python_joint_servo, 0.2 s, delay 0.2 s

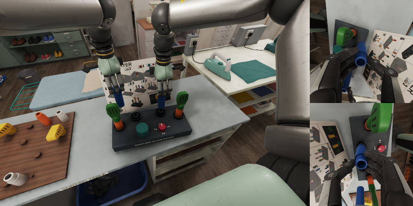R joints 130 31 -126 99 -71 31 -21, 545 -209 1086, -2 0 -100, -99 10 2, 26, tips 0 -22 145, 23 15 146, 0 21 147, -23 16 146. L joints 126 -3 -124 68 -72 48 -17, 590 -3 1125, -4 0 -100, 99 11 -4, 24, tips 0 21 145, 23 -16 146, 0 -21 147, -23 -16 146. Torso joints 752. Base. Camera 132 -28 1478, 64 -23 -73, -33 -94 0
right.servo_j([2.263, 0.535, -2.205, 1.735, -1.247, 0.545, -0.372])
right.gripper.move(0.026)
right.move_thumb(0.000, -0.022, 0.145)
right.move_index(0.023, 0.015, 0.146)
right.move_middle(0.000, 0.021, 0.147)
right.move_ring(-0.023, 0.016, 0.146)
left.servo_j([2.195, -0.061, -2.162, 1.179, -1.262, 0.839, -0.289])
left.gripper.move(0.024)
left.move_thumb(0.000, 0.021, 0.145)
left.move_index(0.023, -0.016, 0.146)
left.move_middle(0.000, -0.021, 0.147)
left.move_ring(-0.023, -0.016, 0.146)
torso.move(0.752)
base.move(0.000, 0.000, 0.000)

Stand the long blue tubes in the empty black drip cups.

right.servo_j([2.262, 0.530, -2.205, 1.730, -1.247, 0.545, -0.373])
right.gripper.move(0.011)
right.move_thumb(0.000, -0.016, 0.143)
right.move_index(0.023, 0.014, 0.146)
right.move_middle(0.000, 0.014, 0.145)
right.move_ring(-0.023, 0.015, 0.146)
left.servo_j([2.143, -0.148, -2.089, 1.164, -1.258, 0.806, -0.184])
left.gripper.move(0.009)
left.move_thumb(0.000, 0.017, 0.144)
left.move_middle(0.000, -0.015, 0.146)
